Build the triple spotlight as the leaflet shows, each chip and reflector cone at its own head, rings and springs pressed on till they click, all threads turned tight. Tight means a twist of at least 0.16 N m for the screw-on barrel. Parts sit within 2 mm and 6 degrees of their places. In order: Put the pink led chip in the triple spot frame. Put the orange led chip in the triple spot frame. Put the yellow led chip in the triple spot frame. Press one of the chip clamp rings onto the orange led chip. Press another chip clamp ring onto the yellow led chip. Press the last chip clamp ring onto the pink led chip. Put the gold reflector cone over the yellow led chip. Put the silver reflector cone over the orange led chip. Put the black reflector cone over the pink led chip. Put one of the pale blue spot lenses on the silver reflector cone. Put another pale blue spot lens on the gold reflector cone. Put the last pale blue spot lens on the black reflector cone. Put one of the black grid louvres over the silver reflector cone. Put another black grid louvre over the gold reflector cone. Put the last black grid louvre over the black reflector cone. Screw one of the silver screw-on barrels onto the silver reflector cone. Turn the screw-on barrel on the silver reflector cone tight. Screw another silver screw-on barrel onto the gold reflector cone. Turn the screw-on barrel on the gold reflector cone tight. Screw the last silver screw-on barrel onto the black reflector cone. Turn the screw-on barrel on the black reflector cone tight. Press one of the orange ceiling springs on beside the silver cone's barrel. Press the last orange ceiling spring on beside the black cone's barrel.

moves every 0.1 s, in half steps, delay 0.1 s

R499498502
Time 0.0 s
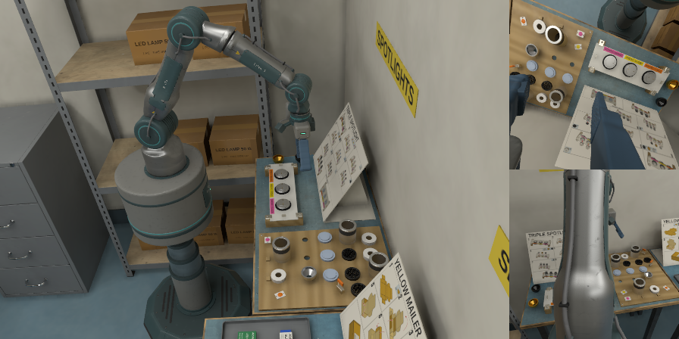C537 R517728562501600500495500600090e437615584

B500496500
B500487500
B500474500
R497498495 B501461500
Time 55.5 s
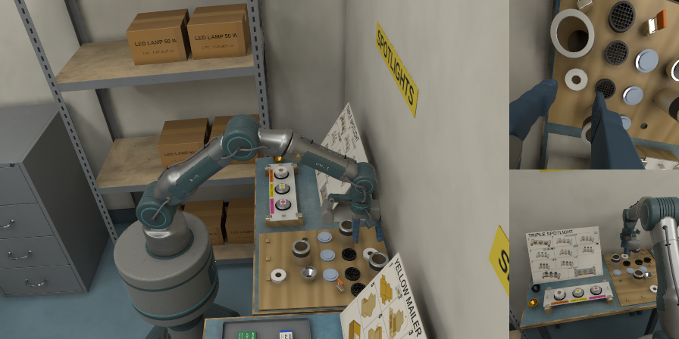C537 R558782512498600501400498508058e472679523

R504534498
hold
hold
R497498503
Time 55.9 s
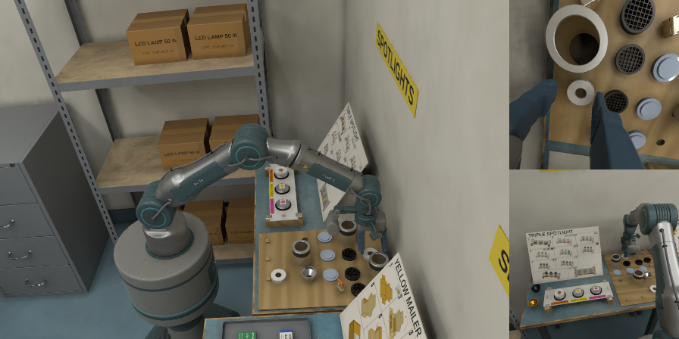C537 R561790510500600501401500510058e476684522

hold
hold
R499498502
R499498504
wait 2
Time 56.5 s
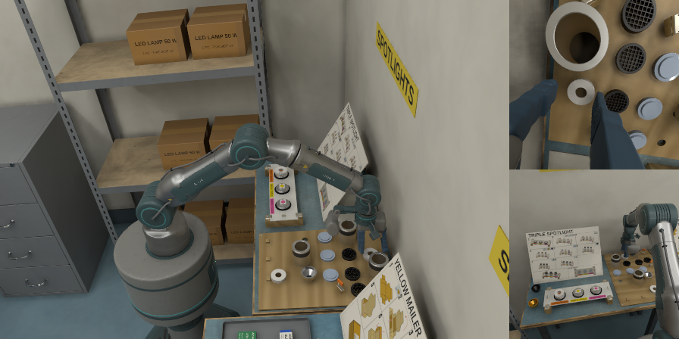C537 R561790510500600501401500510058e476684522

hold
R494508501
R493518502
R494524501
R497522500
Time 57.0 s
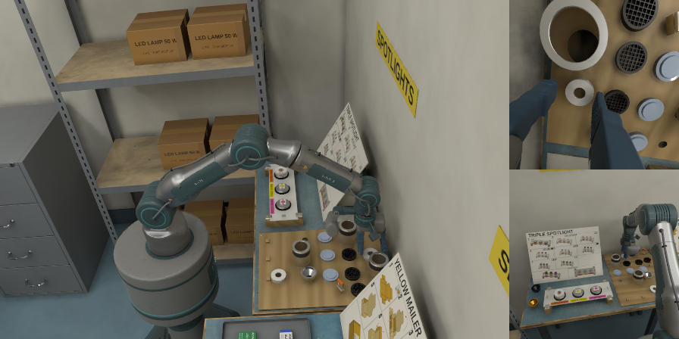C537 R560792510500600501401500510058e476685522

R500518500
R502510501
hold
R499498502
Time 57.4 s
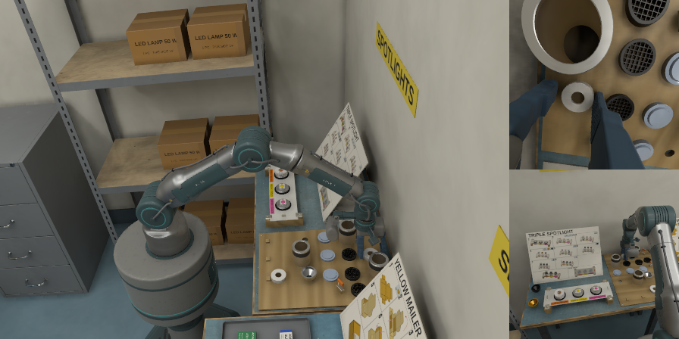C537 R561796510500600501401500510058e478687522

R499498502498500499460
R499498502500500500460
R497498500500500500460
R497498500500500500490
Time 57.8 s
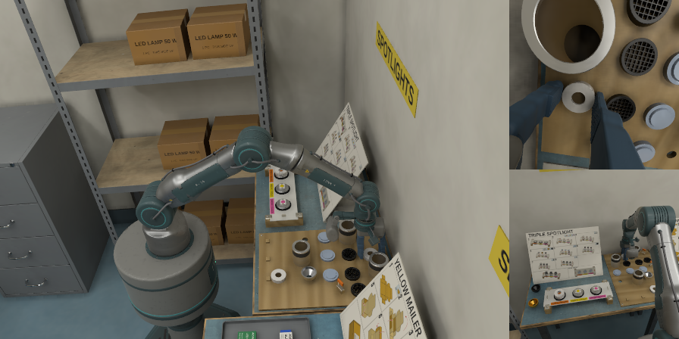C537 R561797510500600500401500510049e478687522

R497498500500500500490
R499496502500500500490
hold
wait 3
R497476500
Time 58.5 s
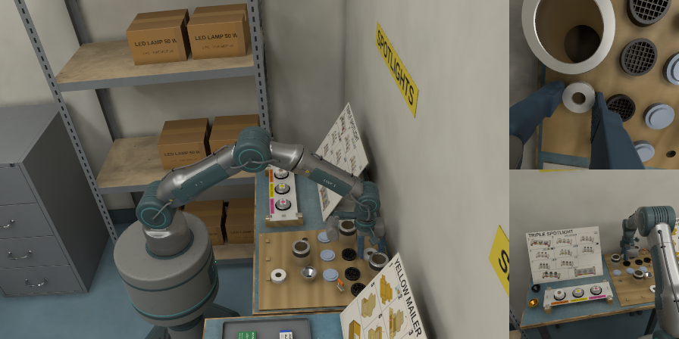C537 R561797510500600500401500510049e478687522

R495452503
R490424510
R478414521
R460418537
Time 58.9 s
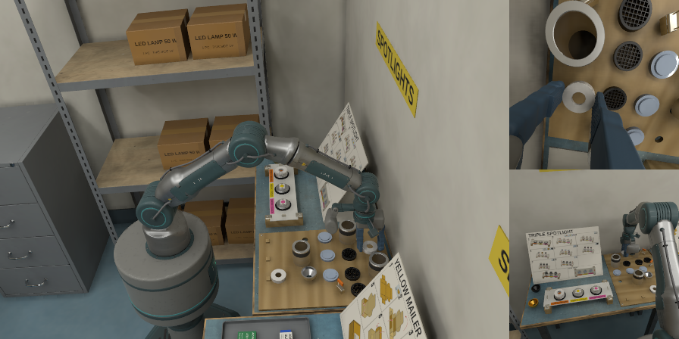C537 R560786511500600500401500510049e475682523

R441436555
R429462569
R424482575
R425496578
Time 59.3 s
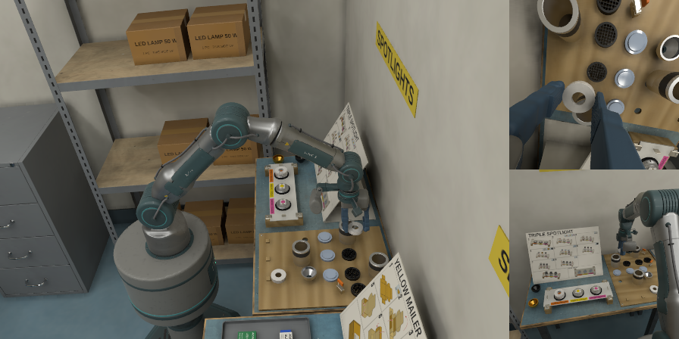C537 R548775523501600500401501510049e464669528

R425496578
R428498580
R429496582
R431498586
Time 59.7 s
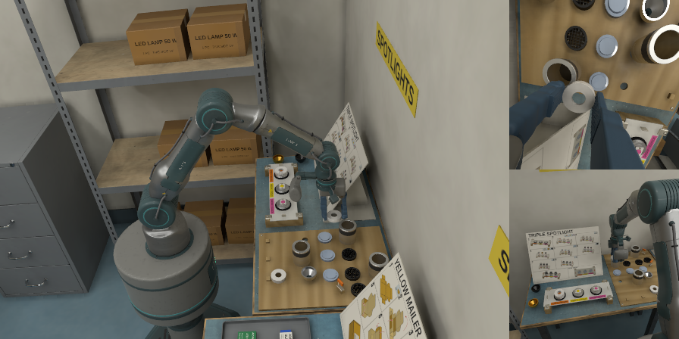C537 R533775540501600500401501510049e453660535

R433498587
R436498587
R438496586
R438496586
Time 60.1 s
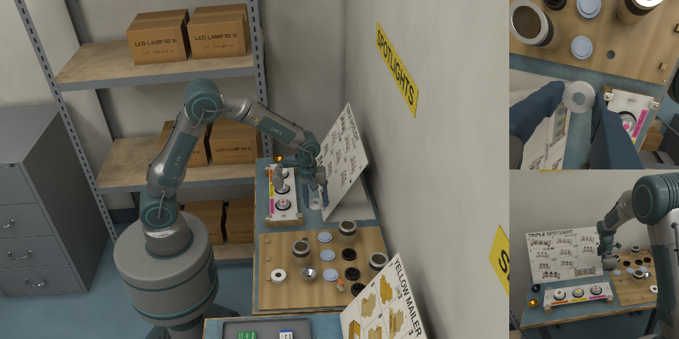C537 R519775558500600500401500510049e444655543

R439498589
R439498589
R440498588
R440498588
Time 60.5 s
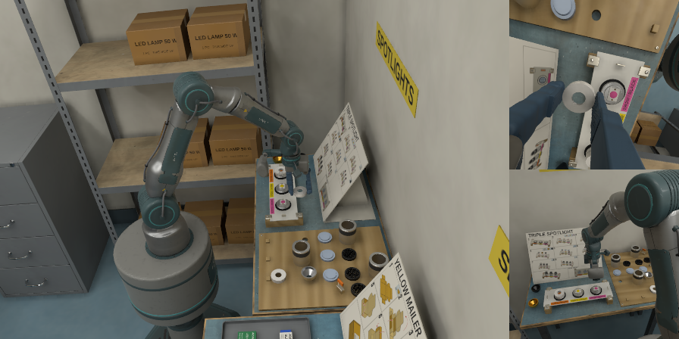C537 R507775576500600500401500510049e437652549

R441500586
R445510581
R451520571
R467528548
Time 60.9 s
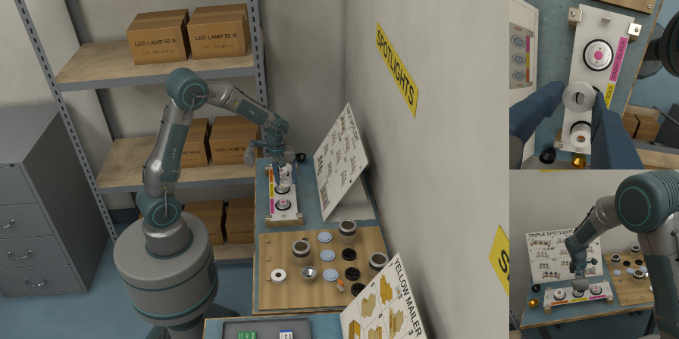C537 R495777594500600500401500510049e432651556

R481528523
R493516505
R497504500
hold
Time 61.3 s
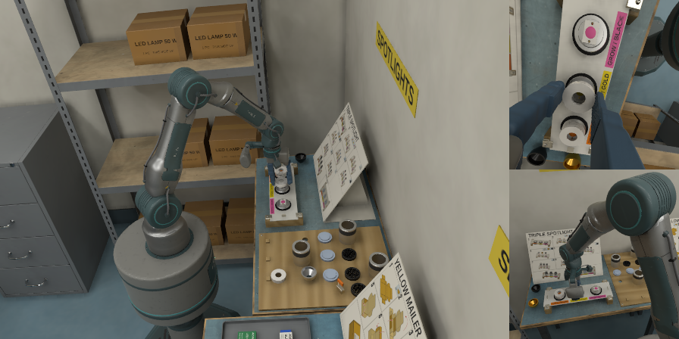C537 R492782599500600501401500510049e433653560

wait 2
R500498497
R501498496
R499496494
R498496496
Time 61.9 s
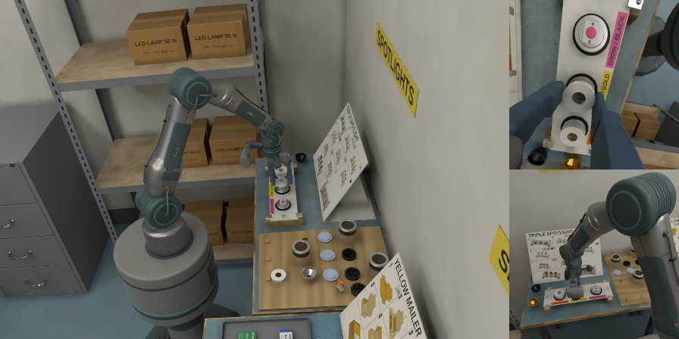C537 R492782599500600501401500510049e433653560

hold
hold
R500502497
R500504497
R500510497
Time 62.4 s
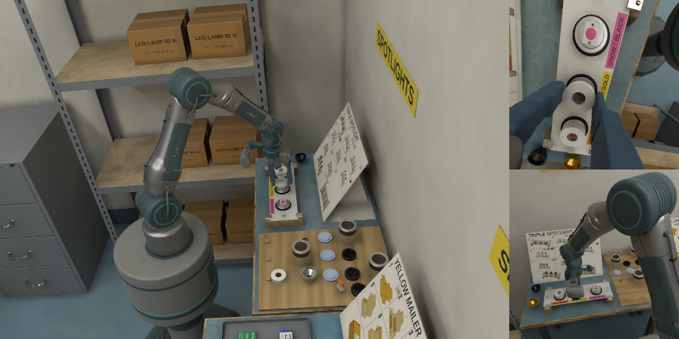C537 R492782598500600501401500510049e433653560

R498512499
R498512499
R498508499500500500500
R497510497
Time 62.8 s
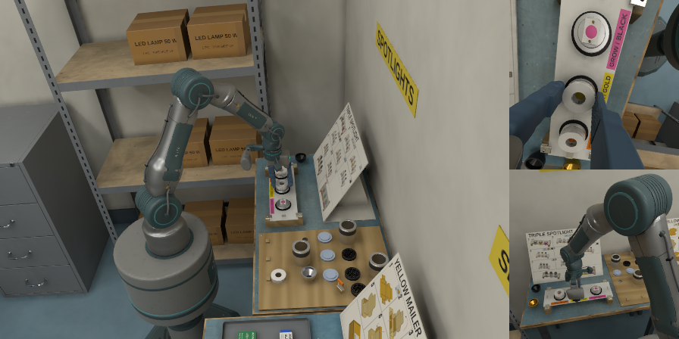C537 R492785598500600501401500510049e435654561

R497512497
R497512497
R497516497
R497512497
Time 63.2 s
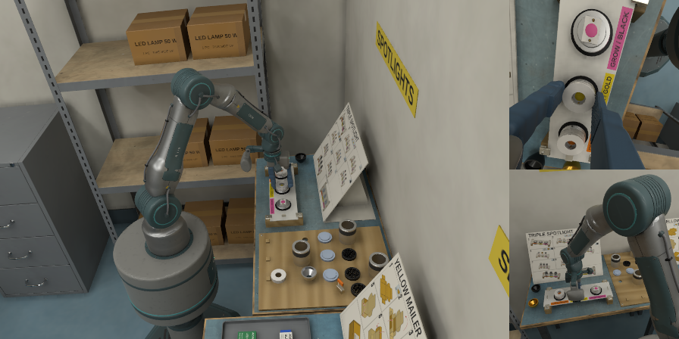C537 R492786598501600501401501510049e436654561

R497504497
R497498497
R497494497
hold
